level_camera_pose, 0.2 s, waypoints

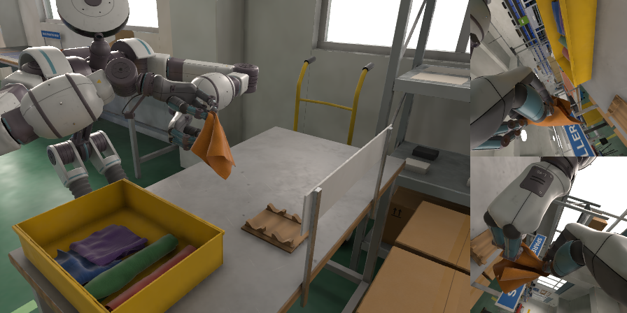R -71 285 888, 75 32 -59, 62 0 79, 0, tips 22 45 154, 30 64 155, 6 63 155. L -87 381 903, 77 18 -61, 62 0 78, 0, tips 21 -48 152, 28 -67 153, 6 -64 155. Base. Camera 1465, 0 42 91, 100 -1 0
R482571472575532441562500579000t500500500i500500500m500500500 L478595476577518439562500578000t500500500i500500500m500500500 B500500500

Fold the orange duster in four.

Rt503532487i499478490m501490495 L478596476577518439562500578000t503475489i500515493m501511494
